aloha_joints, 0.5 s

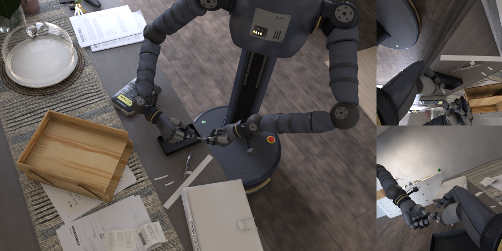R joints -3 40 -16 86 -50 57 140, 416 -181 112, -22 90 -38, 90 33 27, 4, tips 15 33 124, 16 60 125, 6 44 74, -10 40 66, -21 39 60. L joints 67 18 -120 97 26 -15 -124, 405 -127 66, 29 -95 -13, 23 -6 97, 0, tips 8 -49 122, 19 -41 122, 6 -43 73, -10 -41 65, -21 -39 60. Torso joints 758. Camera 1285 -43 1433, -56 -10 -82, -26 96 7
[1.170, 0.306, -2.098, 1.691, 0.459, -0.264, -2.162, 0.00, 0.008, -0.049, 0.122, 0.019, -0.041, 0.122, 0.006, -0.043, 0.073, -0.010, -0.041, 0.065, -0.021, -0.039, 0.060, -0.045, 0.703, -0.280, 1.508, -0.880, 0.995, 2.443, 0.04, 0.015, 0.033, 0.124, 0.016, 0.060, 0.125, 0.006, 0.044, 0.074, -0.010, 0.040, 0.066, -0.021, 0.039, 0.060, 0.758]

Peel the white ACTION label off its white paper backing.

[1.290, 0.252, -2.211, 1.650, 0.526, -0.116, -2.177, 0.00, 0.015, -0.044, 0.125, 0.017, -0.051, 0.126, 0.006, -0.043, 0.073, -0.010, -0.041, 0.065, -0.021, -0.039, 0.060, -0.169, 0.797, -0.330, 1.694, -0.921, 0.626, 2.775, 0.04, 0.015, 0.033, 0.124, 0.015, 0.061, 0.125, 0.006, 0.044, 0.074, -0.010, 0.040, 0.066, -0.021, 0.039, 0.060, 0.758]
